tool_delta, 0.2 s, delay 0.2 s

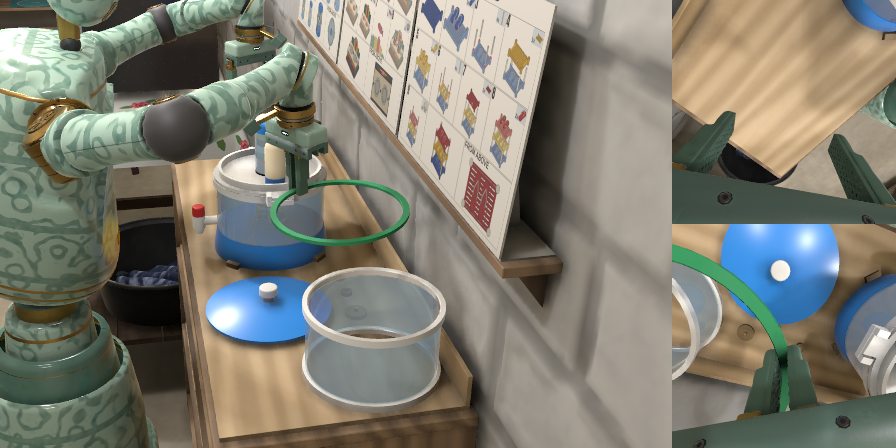R -55 601 1387, 4 100 4, -69 0 73, 9. L -184 599 1922, 0 100 0, -74 0 -67, 90. Base. Camera 848, 1 44 90, 100 -2 0

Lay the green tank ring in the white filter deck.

R477592463499496487491 L500500500500500500500 B500500500
